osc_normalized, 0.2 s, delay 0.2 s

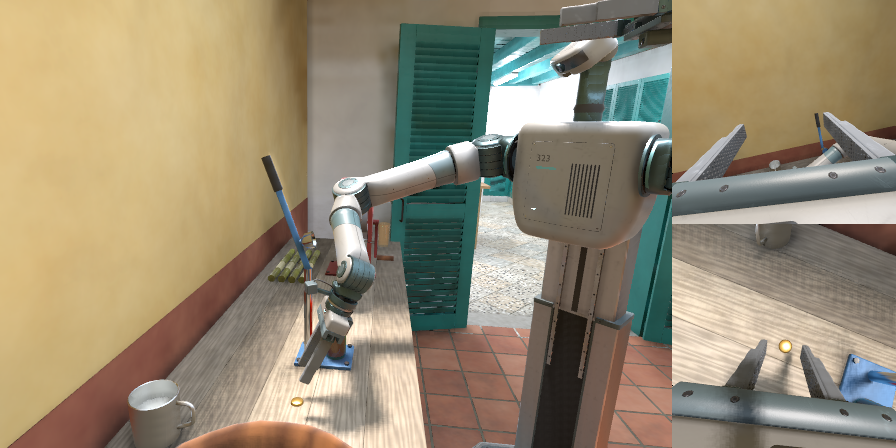R 710 -276 94, 38 -23 -90, -51 -86 0, 56. L 453 84 811, 60 -80 -8, -80 -60 1, 128. Camera 1174 419 640, -60 -76 -23, -79 62 2

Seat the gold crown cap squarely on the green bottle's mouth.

[0.010, -0.005, -0.042, 0.000, 0.000, 0.000, 0.13, 0.000, 0.000, 0.000, 0.000, 0.000, 0.000, -1.00]
